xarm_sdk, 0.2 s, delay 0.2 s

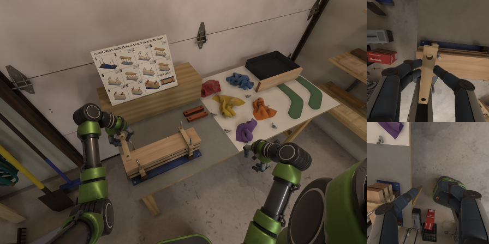R 389 -369 253, 14 0 -99, -90 -42 -13, 40, tips 0 -29 146, 12 28 147, -12 28 147. L 596 183 252, 0 0 -100, 26 -96 0, 19, tips 0 18 145, 12 -18 146, -12 -18 146. Base. Camera 106 -13 977, 60 -11 -79, -18 -98 0
right.set_servo_cartesian([389.0, -369.2, 253.1, -172.6, -3.4, -65.4])
right.set_gripper_position(267)
right.move_thumb(0.0, -28.7, 145.5)
right.move_index(11.5, 28.3, 146.5)
right.move_middle(-11.5, 27.9, 146.6)
left.set_servo_cartesian([596.5, 183.5, 251.9, -179.9, 0.1, 15.3])
left.set_gripper_position(127)
left.move_thumb(0.0, 17.9, 144.9)
left.move_index(11.5, -17.7, 146.4)
left.move_middle(-11.5, -18.4, 146.4)
base.move(0.0, 0.0, 0.0)

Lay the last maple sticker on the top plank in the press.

right.set_servo_cartesian([389.8, -370.3, 252.4, -172.6, -3.3, -65.3])
right.set_gripper_position(270)
right.move_thumb(0.0, -28.9, 145.5)
right.move_index(11.5, 27.8, 146.8)
right.move_middle(-11.5, 28.0, 146.8)
left.set_servo_cartesian([595.7, 188.7, 246.7, -179.8, 0.2, 14.8])
left.set_gripper_position(26)
left.move_thumb(0.0, 5.0, 140.3)
left.move_index(11.5, -7.2, 142.7)
left.move_middle(-11.5, -7.1, 142.7)
base.move(0.1, -0.1, 0.0)
